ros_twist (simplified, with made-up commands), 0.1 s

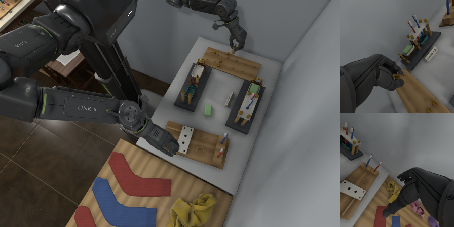R 470 -320 336, 0 0 -100, 100 0 0, 81, tips 13 -10 103, 18 89 104, 3 90 105, -11 90 102, -24 88 86. L 533 280 212, 1 1 -100, -97 23 -1, 9, tips 12 -27 104, 20 -48 105, 5 -49 106, -9 -36 47, -18 -35 43. Base. Camera 613 -443 978, -25 32 -92, 88 46 -8

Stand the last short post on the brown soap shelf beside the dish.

right_twist: {linear: {x: 0.000, y: 0.000, z: 0.000}, angular: {x: 0.00, y: 0.00, z: 0.00}}
right_gripper: {position: 0.081}
right_thumb: {thumb_x: 0.000, thumb_y: 0.000, thumb_z: 0.000}
right_index: {index_x: 0.000, index_y: 0.000, index_z: 0.000}
right_middle: {middle_x: 0.000, middle_y: 0.000, middle_z: 0.000}
right_ring: {ring_x: 0.000, ring_y: 0.000, ring_z: 0.000}
right_little: {little_x: 0.000, little_y: 0.000, little_z: 0.000}
left_twist: {linear: {x: -0.156, y: -0.183, z: 0.025}, angular: {x: -0.02, y: 0.02, z: -0.74}}
left_gripper: {position: 0.000}
left_thumb: {thumb_x: 0.000, thumb_y: 0.000, thumb_z: 0.000}
left_index: {index_x: 0.000, index_y: 0.000, index_z: 0.000}
left_middle: {middle_x: 0.000, middle_y: 0.000, middle_z: 0.000}
left_ring: {ring_x: 0.000, ring_y: 0.000, ring_z: 0.000}
left_little: {little_x: 0.000, little_y: 0.000, little_z: 0.000}
cmd_vel: {linear: {x: 0.000, y: 0.000}, angular: {z: 0.00}}
